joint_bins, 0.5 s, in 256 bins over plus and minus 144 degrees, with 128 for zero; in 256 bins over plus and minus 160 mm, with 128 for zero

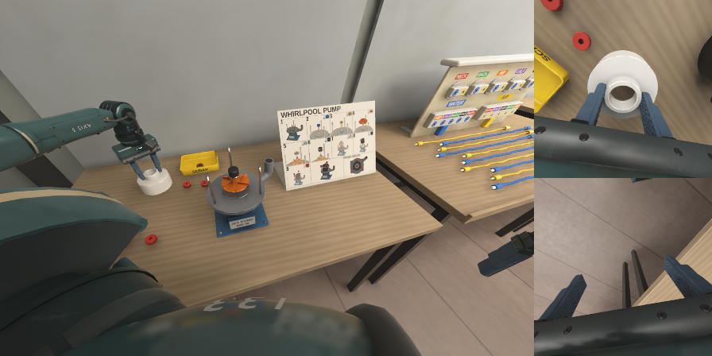R joints -27 133 25 119 -60 65 -138, 383 -279 206, 0 0 -100, 0 100 0, 110. L joints 75 94 -81 80 -88 84 -115, 332 631 110, -1 1 -100, -98 19 1, 47. Torso joints 331. Base. Head 29 41. Camera 103 41 507, 66 36 -66, 48 -88 0

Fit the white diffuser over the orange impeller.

128 128 128 128 128 128 128 255 134 126 139 141 128 145 167 96 128 128 128 128 128 128
